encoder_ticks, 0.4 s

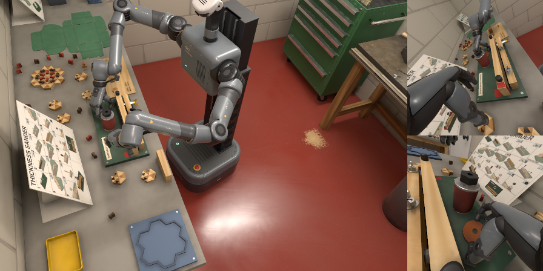R joints 82 74 -91 115 84 -32 42, 579 -106 21, -17 26 -95, 89 45 -4, 32, tips 17 14 109, 27 81 110, 6 44 75, -13 40 67. L joints 62 52 -27 77 99 -94 -45, 640 214 155, 0 -1 -100, -17 99 -1, 76, tips 16 0 124, 28 -92 125, 6 -93 125, -17 -93 121. Torso joints 548. Base. Camera 879 948 1230, -41 -45 -80, -80 59 8
2980,2887,1014,3359,3002,1682,2525,32,17,14,109,27,81,110,6,44,75,-13,40,67,2759,2637,1745,2930,3171,981,1540,76,16,0,124,28,-92,125,6,-93,125,-17,-93,121,548,0,0,2048

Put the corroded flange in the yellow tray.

2978,2886,1014,3357,3000,1684,2525,17,18,21,108,27,71,108,6,44,70,-13,40,62,2759,2636,1744,2928,3171,981,1540,76,16,0,124,28,-93,125,6,-93,125,-17,-94,121,548,0,0,2048
